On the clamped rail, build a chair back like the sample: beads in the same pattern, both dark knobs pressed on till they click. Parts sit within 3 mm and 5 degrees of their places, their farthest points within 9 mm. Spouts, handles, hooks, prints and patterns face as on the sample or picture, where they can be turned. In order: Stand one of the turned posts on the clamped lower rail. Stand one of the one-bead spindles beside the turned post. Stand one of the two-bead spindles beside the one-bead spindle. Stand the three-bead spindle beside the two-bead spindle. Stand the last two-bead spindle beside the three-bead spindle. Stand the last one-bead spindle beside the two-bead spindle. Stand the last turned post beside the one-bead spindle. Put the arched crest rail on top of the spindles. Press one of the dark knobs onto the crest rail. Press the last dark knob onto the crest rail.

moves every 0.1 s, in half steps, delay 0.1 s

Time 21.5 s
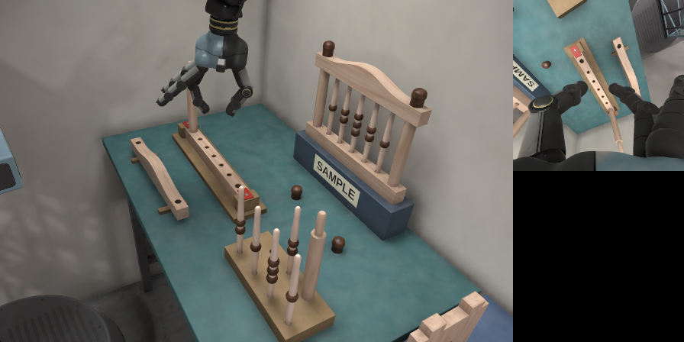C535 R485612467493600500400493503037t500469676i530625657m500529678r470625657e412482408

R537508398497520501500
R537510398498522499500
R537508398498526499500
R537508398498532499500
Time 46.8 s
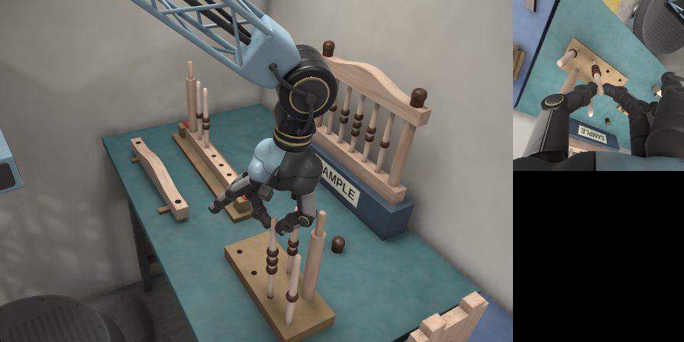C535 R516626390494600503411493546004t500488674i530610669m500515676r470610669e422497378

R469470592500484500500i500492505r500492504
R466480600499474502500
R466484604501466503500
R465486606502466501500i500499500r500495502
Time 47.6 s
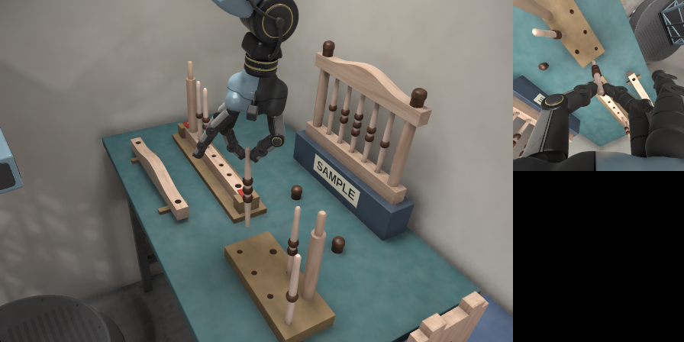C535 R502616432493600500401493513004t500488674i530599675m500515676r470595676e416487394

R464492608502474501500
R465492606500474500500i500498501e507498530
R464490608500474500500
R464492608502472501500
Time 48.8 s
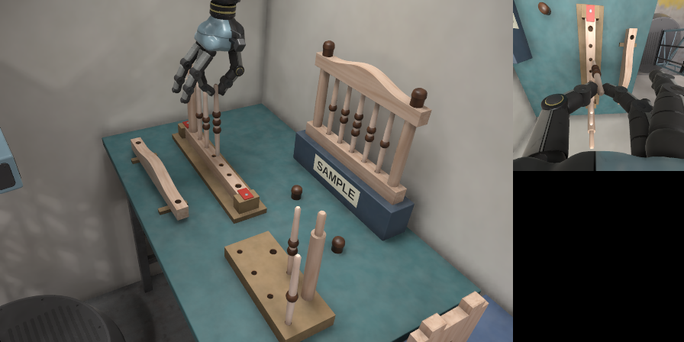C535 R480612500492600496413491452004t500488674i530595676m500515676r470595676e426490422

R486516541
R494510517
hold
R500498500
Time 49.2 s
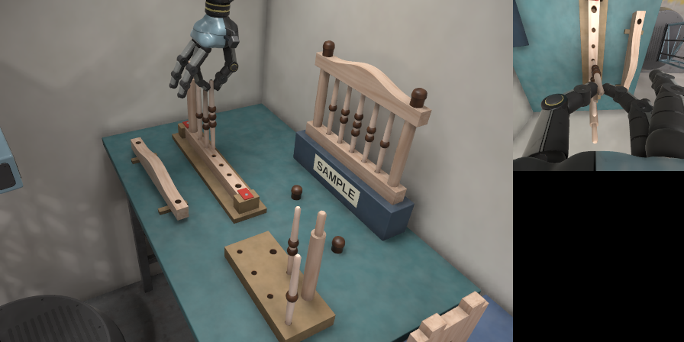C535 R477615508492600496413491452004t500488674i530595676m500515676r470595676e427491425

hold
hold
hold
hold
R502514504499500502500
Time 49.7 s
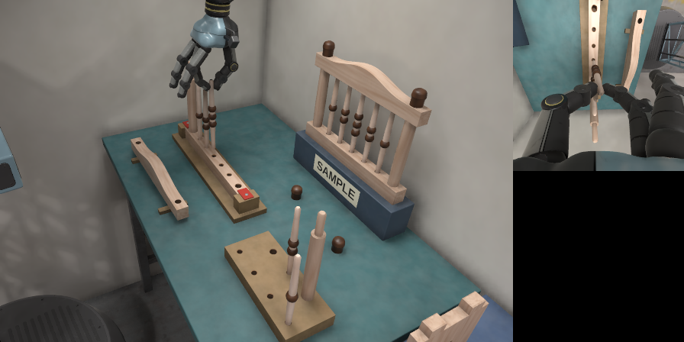C535 R477614508492600496413491452004t500488674i530595676m500515676r470595676e427491425

R506530506
R507534504497500501500
R502530501
R497524501
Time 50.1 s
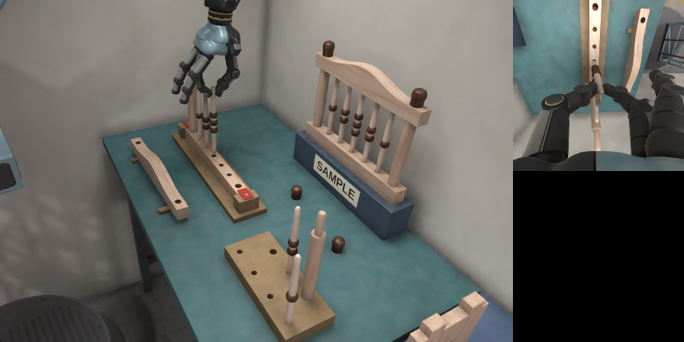C535 R478621508491599495413490452004t500488674i530595676m500515676r470595676e431495427

R500522500
R501522498
R501526498t500530482m500451467
R500528500
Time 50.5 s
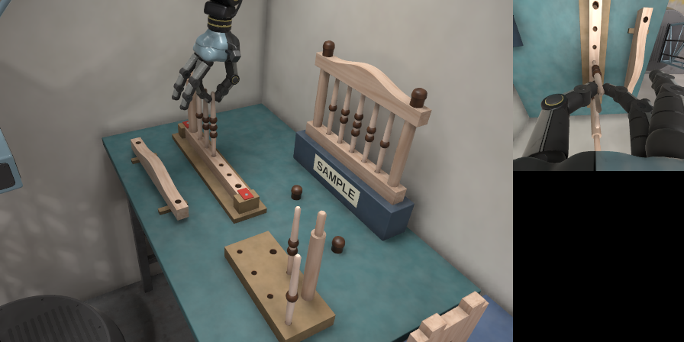C535 R478625508492599494413490452004t500488674i530595676m500515676r470595676e433496428

R500526500
hold
R499512497
hold
hold
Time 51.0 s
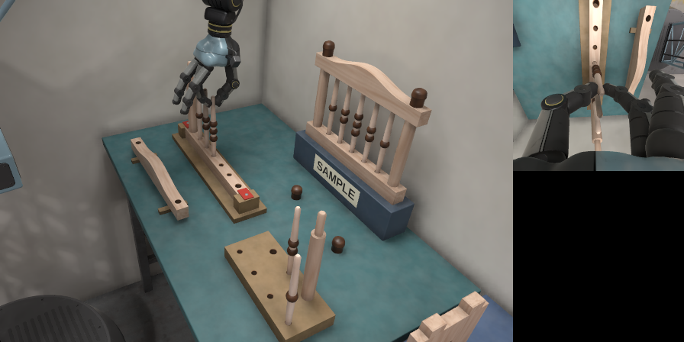C535 R478627508492600495413490452004t500488673i530595676m500516676r470595676e434497428

R500506500t500522489m500461478
R500500500t500508497m500485495
Rt500499500m500499500
Rm500500499
Rt500500499m500500499
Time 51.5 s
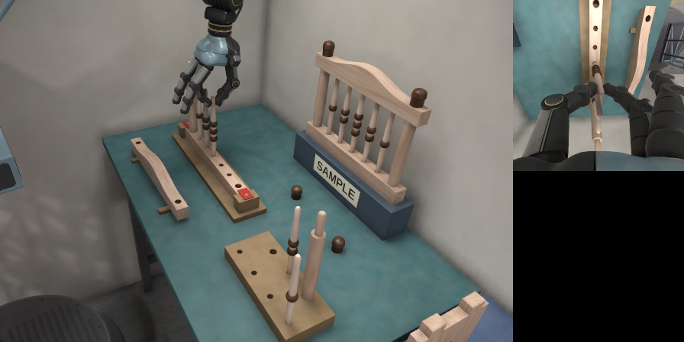C535 R478627508492599494413490452007t500487674i530595676m500517677r470595676e434497428

Rt500500499m500500499
Rt500498500m500501500
Rt500490500i500510495m500506500r500510495
R500488500t500483501i500517491m500512501r500519489
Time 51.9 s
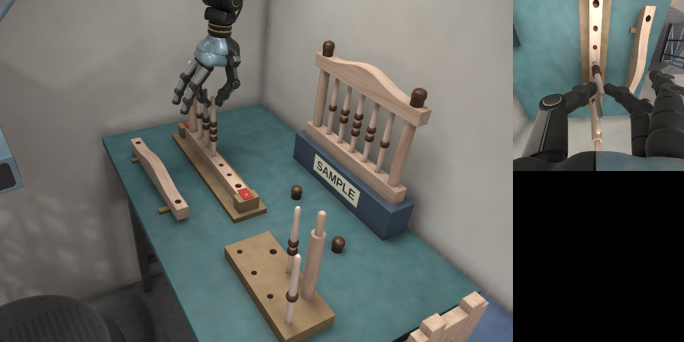C535 R478627508492599494413490452011t500485674i530595676m500519677r470595676e434497428

R500470500i500520488r500520488
R505452489t500492502i500516489m500505501r500518488
R513442473t500497501i500512490r500511492
R525450450500504500500i500509493m500499500r500507494
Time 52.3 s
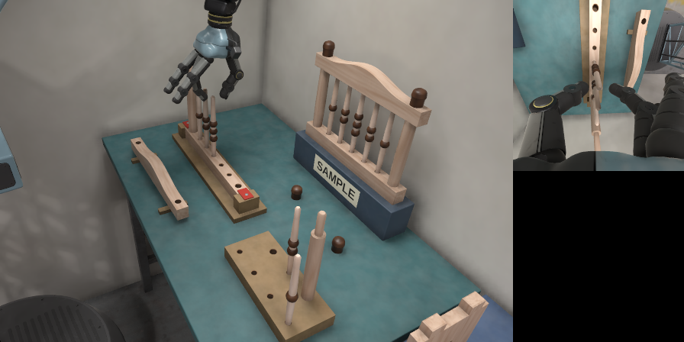C535 R479618506492600495413490452036t500470676i530619662m500529678r470620661e430493425

R536470426500510500500r500504496
R542488413500520500500
R544496410500530500500i500501499
R543498408500534500500
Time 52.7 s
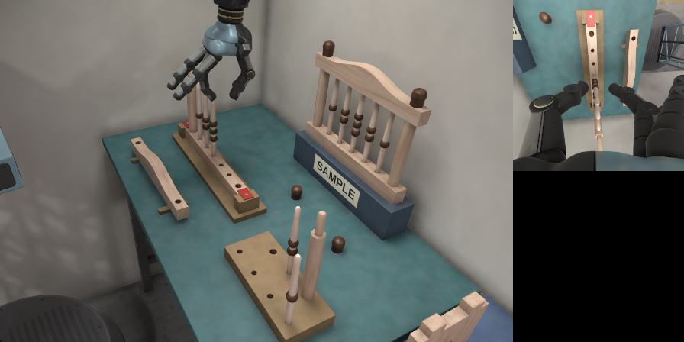C535 R486614491492600496408491462036t500470676i530624657m500529678r470624657e426490418

R545500405500534500500r500501500
R547502402498532499500e494500458
R549504403498530499500
R546506403498528499500
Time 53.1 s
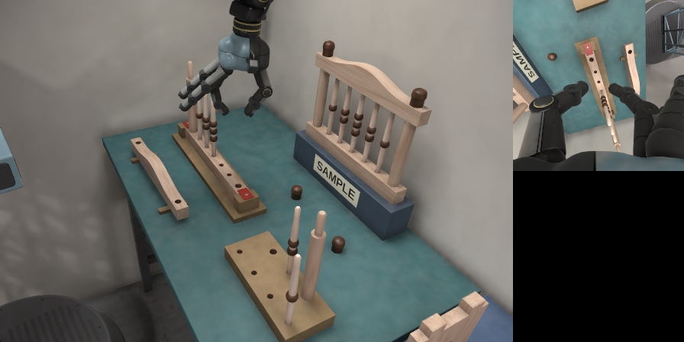C535 R496614470491600498401491486036t500470676i530625657m500529678r470625657e424489409

R546504403498526499500
R547504402498526499500
R549506403499528497500
R546508403499530497500
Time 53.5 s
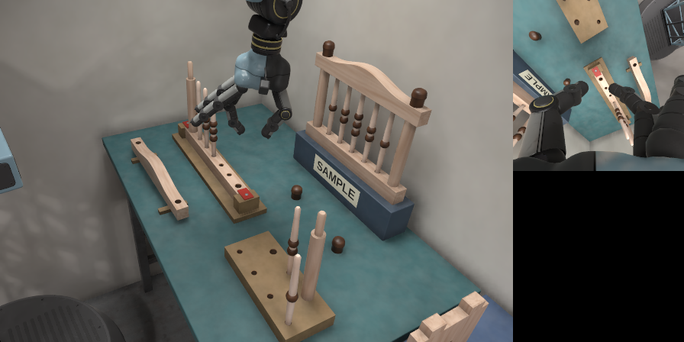C535 R506615449491600499401491506036t500470676i530625657m500529678r470625657e424490402

R544506407500532500500
R542506413500534500500
R539506421499536497500
R536506426499532497500
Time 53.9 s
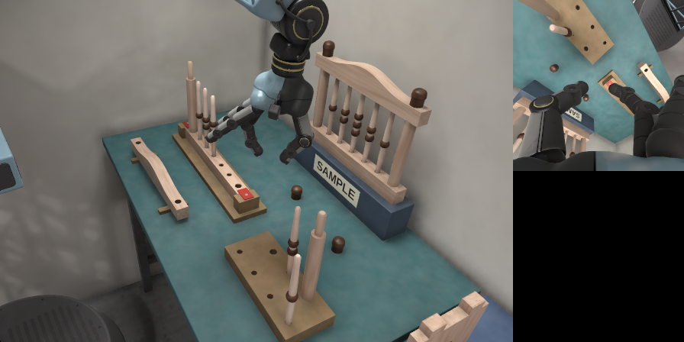C535 R517616427492600502406492534036t500470676i530625657m500529678r470625657e425494394

R535510425498526499500
R537514421498516499500
R538516422
R531518437498502499500
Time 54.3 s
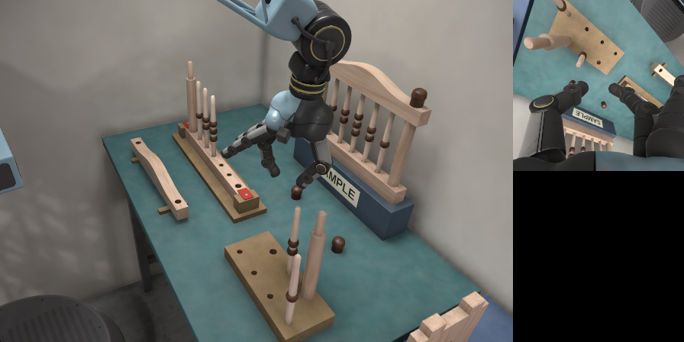C535 R524619411493600503411492546036t500470676i530625657m500529678r470625657e428498388

R521520456
R511516479
hold
R500500500
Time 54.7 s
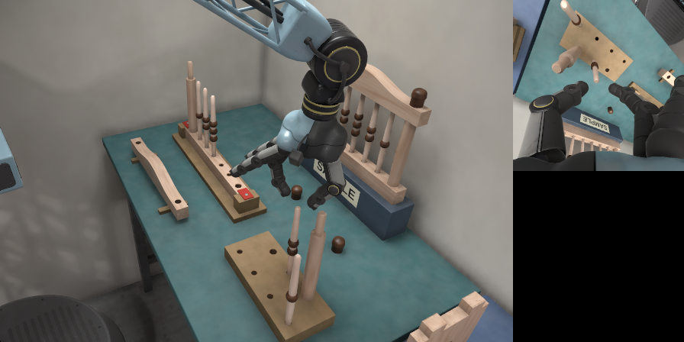C535 R528622404493600502412493546036t500470676i530625657m500529678r470625657e431502385

hold
hold
hold
hold
R498512499t500502500m500498500
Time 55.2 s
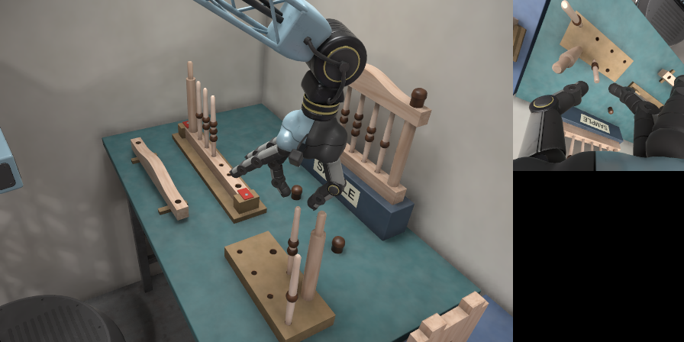C535 R528622404493600502412493546036t500470676i530625657m500529678r470625657e431501386

R498526499t500505500m500495500
R500536500
R500540500t500504500m500495500
R498536499t500504500m500495500
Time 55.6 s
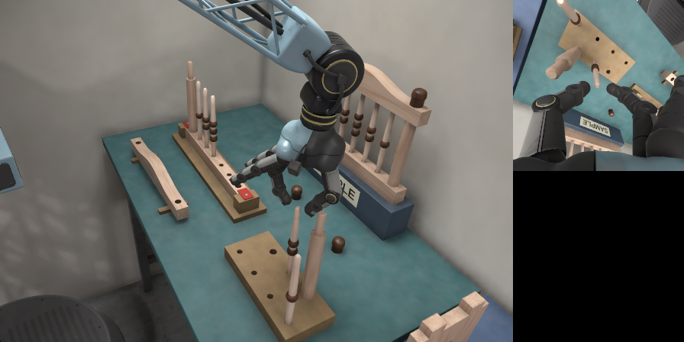C535 R527628404493600502412493546027t500474676i530625657m500524678r470625657e432503385

R498526499501500498500t500504500m500495500
R498514499t500504500m500495500
R500504500t500504500m500495500
Rt500504500m500495500
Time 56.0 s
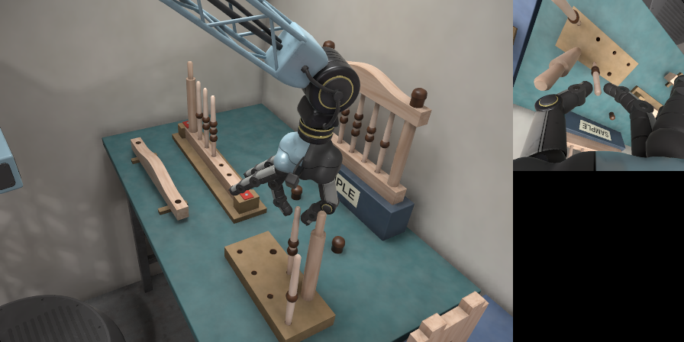C535 R527633404494600503412493546017t500478676i530625657m500519678r470625657e434505384

Rt500504500m500495500
Rt500504500m500495500
Rt500504500m500495500
Rt500506498i500499501m500490496r500499501
Rt500519491i500494505m500470484r500496503
Rt500531483i500493506m500455469r500493506
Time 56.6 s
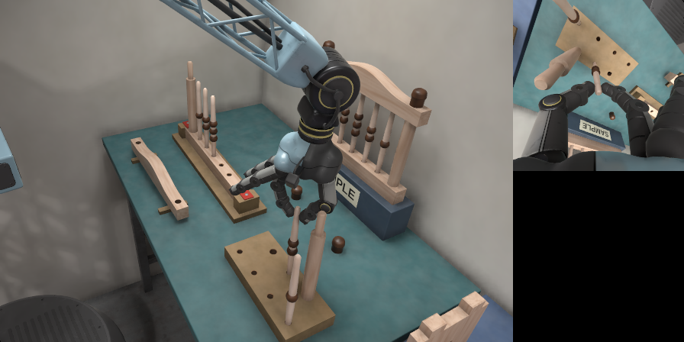C535 R527633404494600503412493546008t500482676i530625657m500513679r470625657e434505384

Rt500533480i500492506m500452464r500493506
R500496500t500534481i500492506m500451465r500492506
R500480500t500533481i500492506r500492506
R498462503i500492505m500451465r500492506
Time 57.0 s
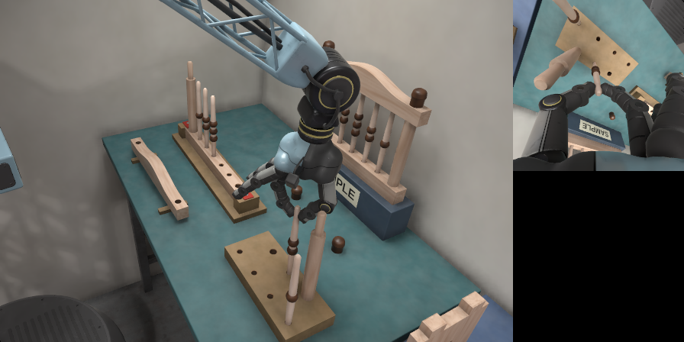C535 R527632404494600503412493546004t500484674i530614665m500512677r470615665e433505384

R489448521i500492505r500492505e478476507
R480442542500498500500i500492505r500493505
R469452563500492500500i500492505
R462468578499484502500i500492505r500497502
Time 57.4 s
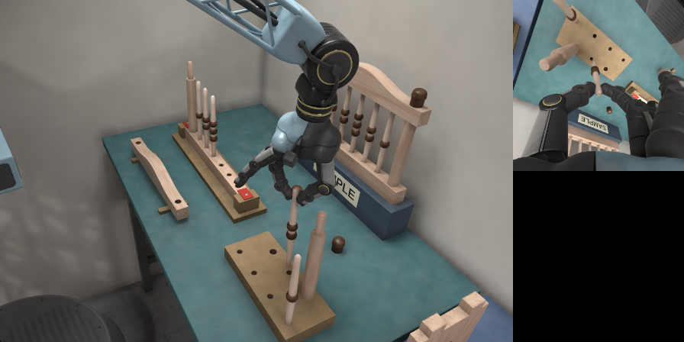C535 R525623408494600503411493546004t500484674i530606671m500512677r470607671e429500386

R460480584501474503500i500494503r500502499
R460484584501466503500
R456486586501462503500r500502499
R455486595502462501500i500498501
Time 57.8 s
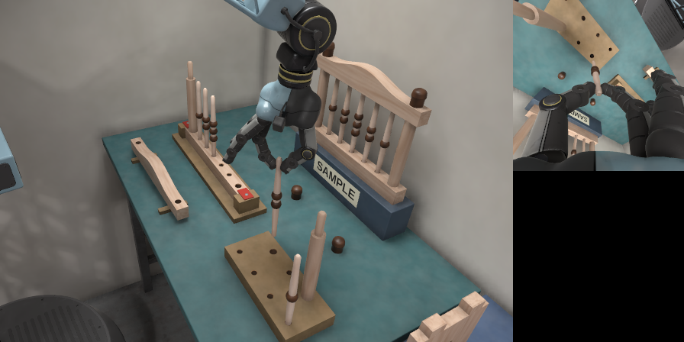C535 R516617428493600501404493526004t500484674i530597675m500512677r470607671e425493394

R453488598502466501500
R451488597499468502500
R453488598499468502500
R453490598502468501500
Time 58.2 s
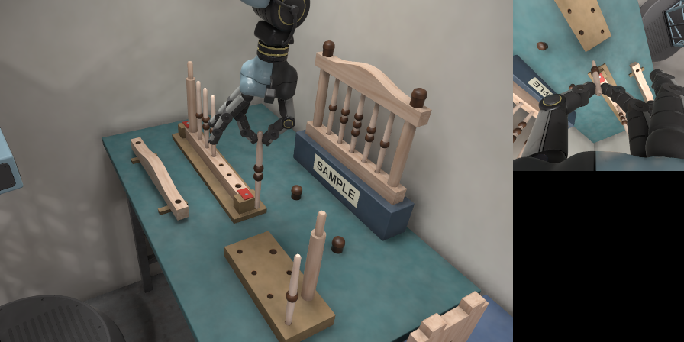C535 R507615446492600499400492503004t500484674i530596676m500512677r470606671e423490400

R454490594502466501500
R456490590501462503500
R461494582501462503500
R465496573502464501500e512506515
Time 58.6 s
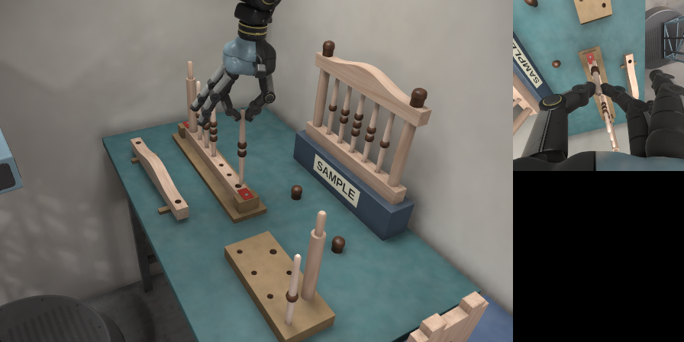C535 R497613467492600497403491477004t500484674i530595676m500512677r470606671e423489407

R465496568502468501500e511506516
R465498568502474501500
R464502577502484501500
R463504576
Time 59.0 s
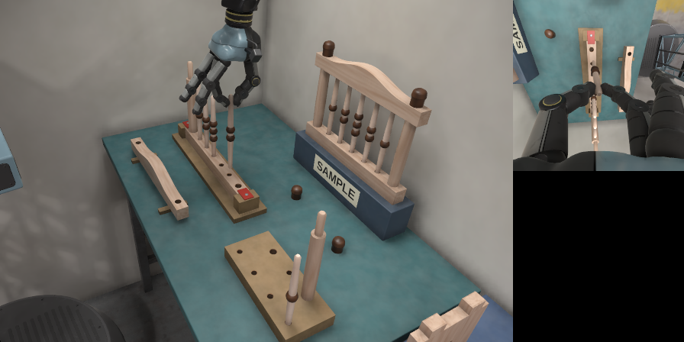C535 R490612483492600495412491454004t500484674i530595676m500512677r470606671e425490412

R471510560
R481514537
R492510516
hold
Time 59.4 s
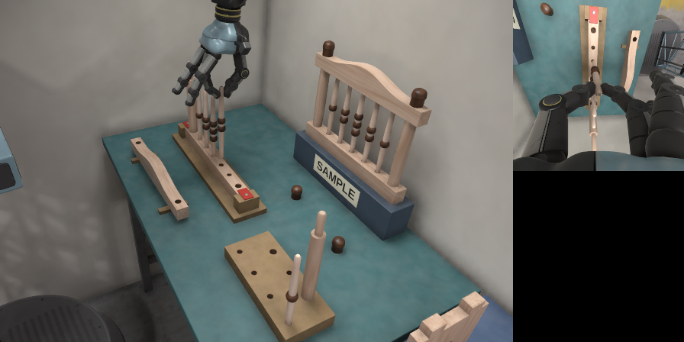C535 R483614496492600495413491452004t500484674i530595676m500512677r470606671e427491419

hold
hold
hold
hold
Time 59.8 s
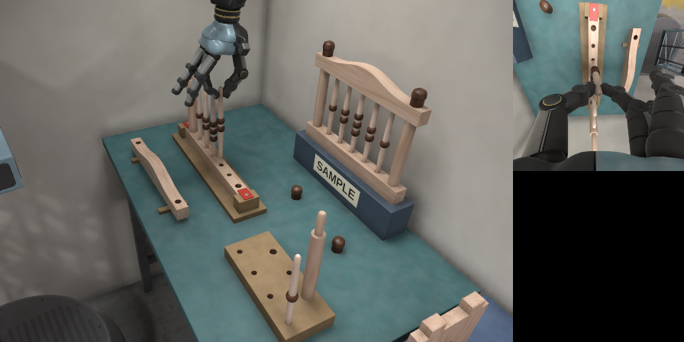C535 R483614496492600496413491452004t500484674i530595676m500512677r470606671e427491419

hold
R502516501
R502530501
R502534501
R500528500
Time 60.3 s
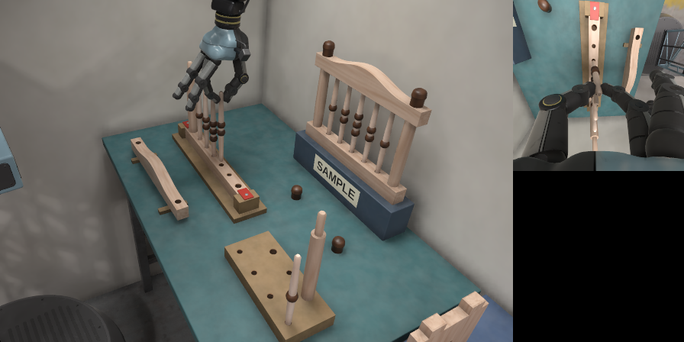C535 R484619496492600496413491452004t500484674i530595676m500512677r470606671e430493419

R498524499
R500522500
R500522500
R500526500
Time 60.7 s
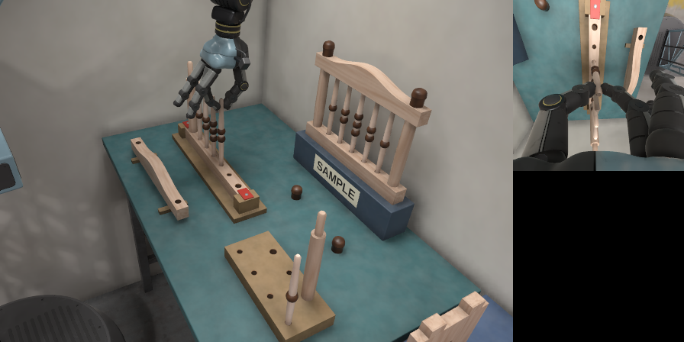C535 R484624496492600496413491452004t500485674i530595676m500512677r470606671e432495420

R501528498
R499524497
R498516499
hold
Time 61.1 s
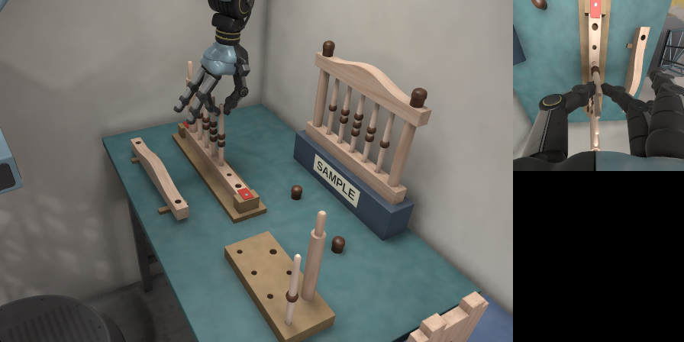C535 R484627496492600496413491452004t500485674i530595676m500512677r470606671e433496420

R500512500
hold
R501510498t500524488m500460476r500501499
R501506498t500509497m500485494
R501500498t500499500m500499500r500501500
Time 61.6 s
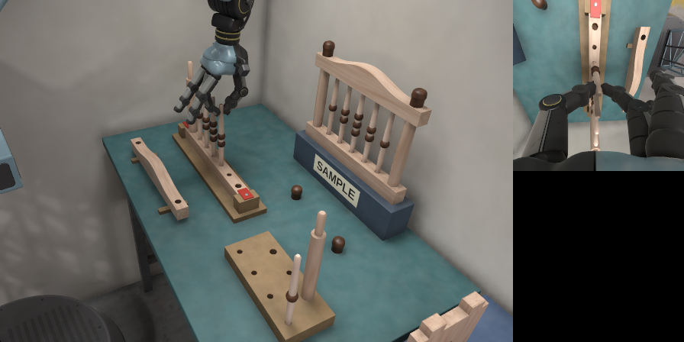C535 R484627496492600496413491452004t500485674i530595676m500512677r470605672e433496420

Rm500499500
Rm500500499
Rt500500499m500500499
Rt500498499m500502499r500499501
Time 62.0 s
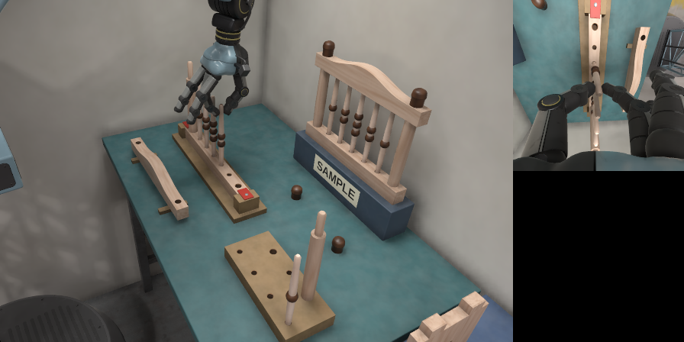C535 R484627496492600496413491452009t500483674i530595676m500515678r470606671e433496420

Rt500492500i500510495m500508500r500506496
R500498500t500486501i500517490m500513500r500512491
R500484500i500517490r500508494
R500466500t500493501i500515489r500513489
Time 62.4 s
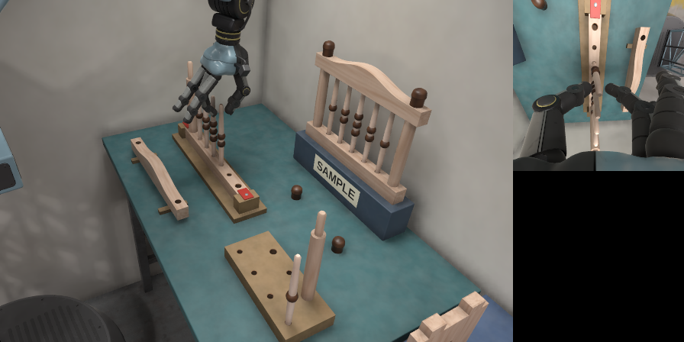C535 R484627496492600496413491452027t500474675i530607670m500524678r470611668e433496420

R504448486i500513490
R510440466i500510492r500510492
R520450439500504500500
R528470416500510500500r500508493
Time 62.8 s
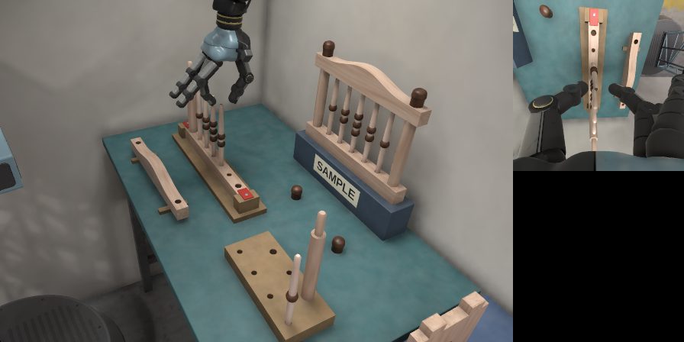C535 R486614489492600496412491453036t500469675i530624658m500528678r470620661e426490415

R533484402500520500500i500501499r500504496
R535490399498528499500
R535492399498532499500r500502498
R535496399500530500500r500503497
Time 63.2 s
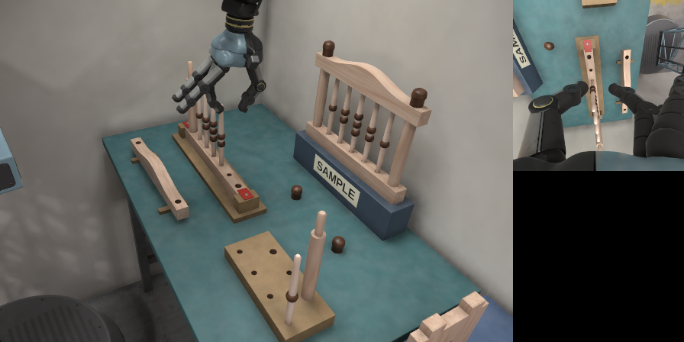C535 R493612468492600497405492470036t500469675i530625657m500529678r470621660e420487406

R535498394500528500500
R535498394498526499500r500505496
R536498397498524499500e493504460
R535498399498522499500r500503497
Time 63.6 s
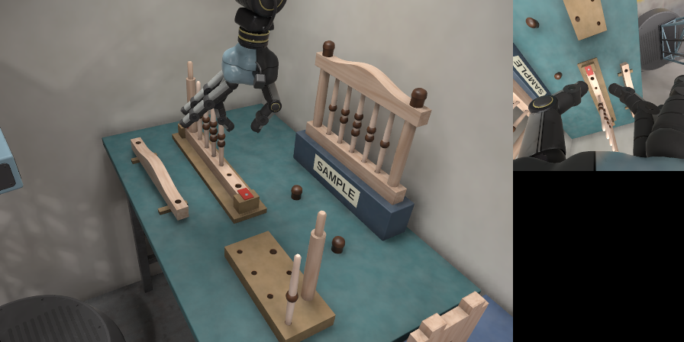C535 R500611448492600499401492488036t500469675i530625657m500529678r470623658e418487400

R537498395498522499500
R536498397498524499500
R535500399500524500500
R534500396500524500500
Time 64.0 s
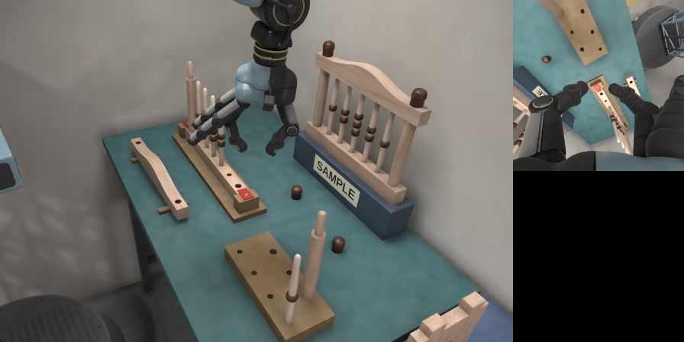C535 R507611425492600500400492505036t500469675i530625657m500529678r470625657e417488392

R534502396498526499500
R535502399498530499500
R533504405498534499500
R530506410498536499500
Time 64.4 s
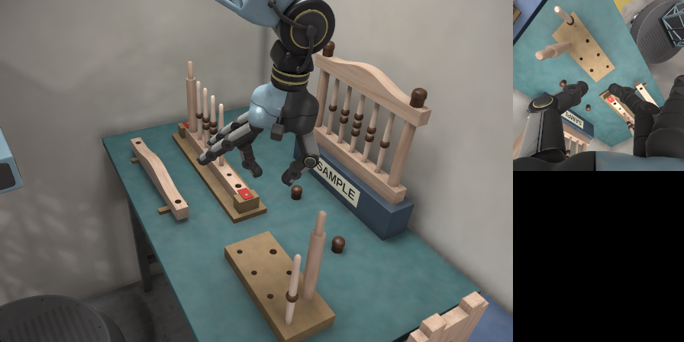C535 R516611401492600502405492529036t500469675i530625657m500529678r470625657e418492383

R529510411498530499500
R531514408498520499500
R532526411498510499500
R528532420498504499500
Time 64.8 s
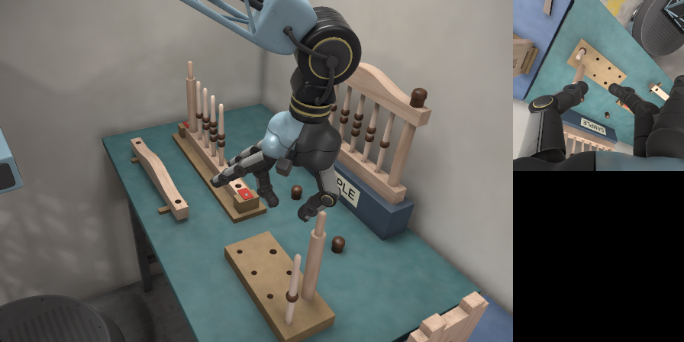C535 R522615381493600503411493544036t500469675i530625657m500529678r470625657e422498376

R517536444498502499500
R510534470498502499500
R504522491
hold
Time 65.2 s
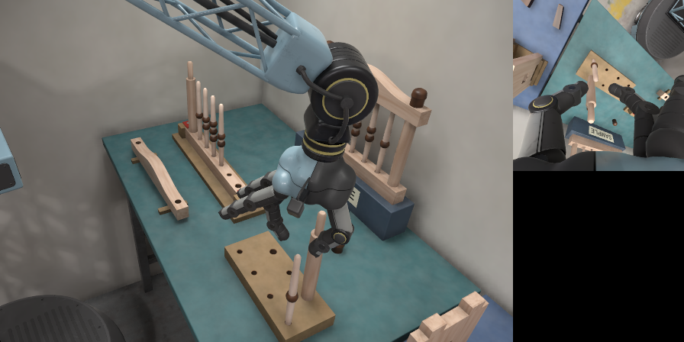C535 R525621373493600502411493546036t500469675i530625657m500529678r470625657e425503373

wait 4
R500500500
hold
hold
hold
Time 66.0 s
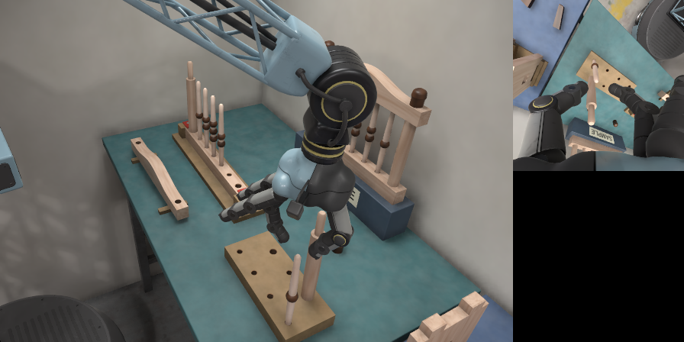C535 R525622373493600502411493546036t500469675i530625657m500529678r470625657e425503373

R500512500t500502501m500498501
R500526500502502501500t500504501m500496501
R501538498m500496500
R501542498t500505500m500494500
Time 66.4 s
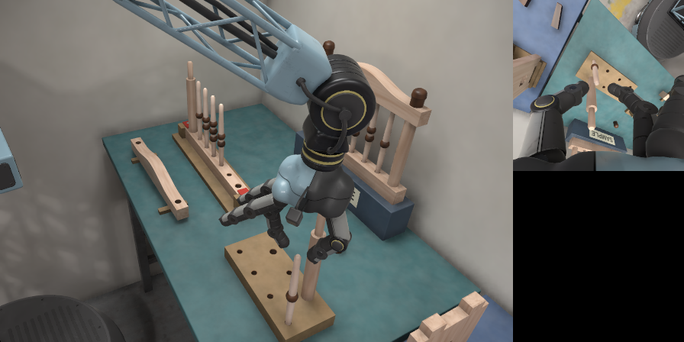C535 R525625373493600502412493546031t500471676i530625657m500526678r470625657e426504372

R497538501t500506500m500494500
R499528502t500506500m500495500e505512489
R500514500t500506500m500494500
Rt500506500m500494500
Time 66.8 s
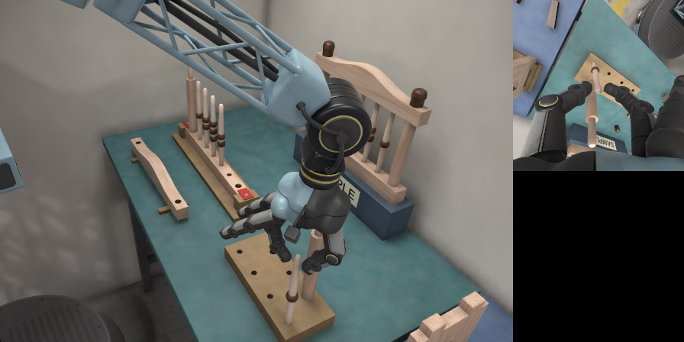C535 R525633373493600503412492546019t500478676i530625657m500520678r470625657e429508370

Rt500506500m500495500
Rt500506500m500494500
Rt500506500m500494500
Rt500512495i500497503m500480491r500497503
Rt500525486i500494505m500461476r500493506
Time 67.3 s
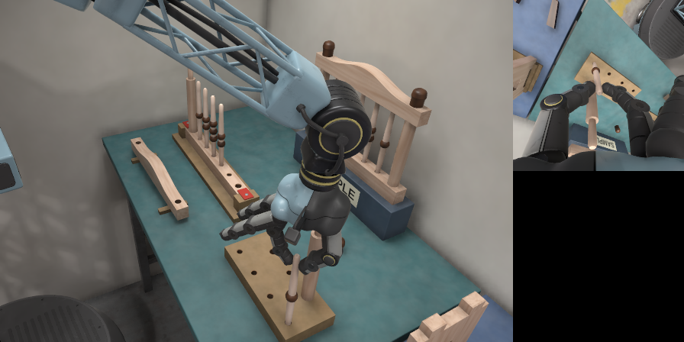C535 R525633373493600503412493546008t500484677i530625657m500515679r470625657e429508370

Rt500534478i500493506m500449461r500493506
Rt500533479i500492506m500450463r500492506
Rt500534480i500492506m500449463r500492506
R500496500i500492506r500492506
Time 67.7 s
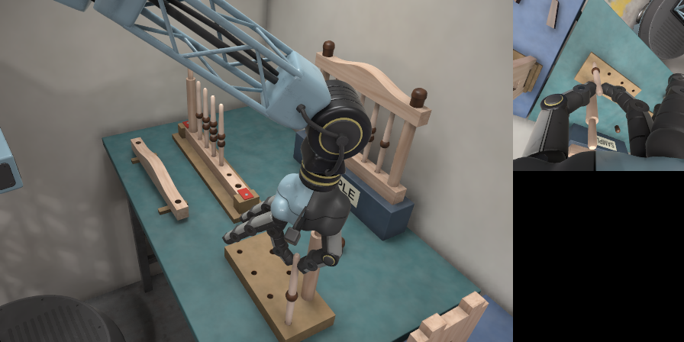C535 R525633373493600503412492546004t500486675i530618663m500513678r470618663e429508370

R500480500i500492505r500492505
R499460502i500492505r500492505
R495438516i500492505r500492505
R490426534i500492505r500492505
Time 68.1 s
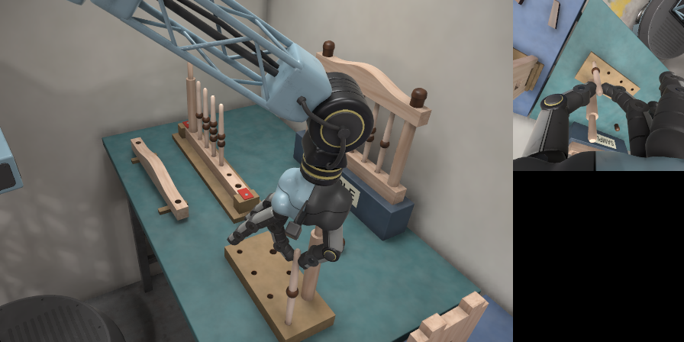C535 R525629373493600503412492546004t500486675i530607670m500513678r470607670e427507371

R479434565500498500500
R471452589500494500500
R471470593500482500500
R472482587502470501500
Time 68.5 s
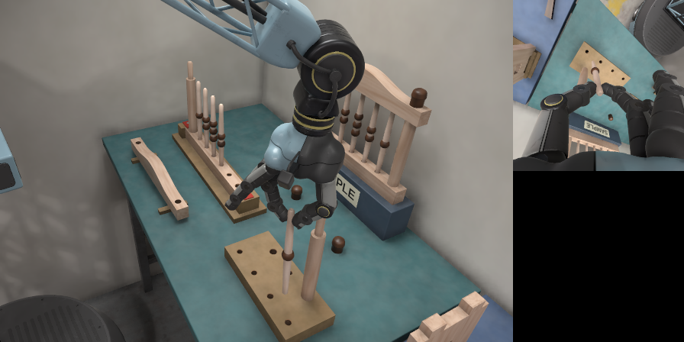C535 R521615385493600502411493545004t500486675i530600675m500513678r470600675e421497378

R470488590501464503500
R466488600501462503500
R466490607502466501500
R468492605502470501500
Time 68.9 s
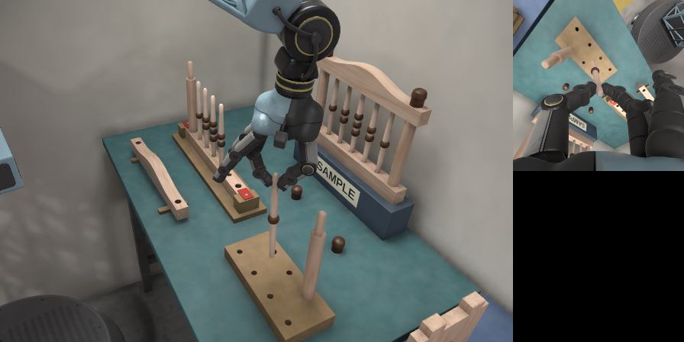C535 R514612408492600500402492518004t500486675i530599675m500513678r470599675e418491386

R466496604502472501500
R465496609502472501500
R466496607500472500500
R466496607500472500500e508498529
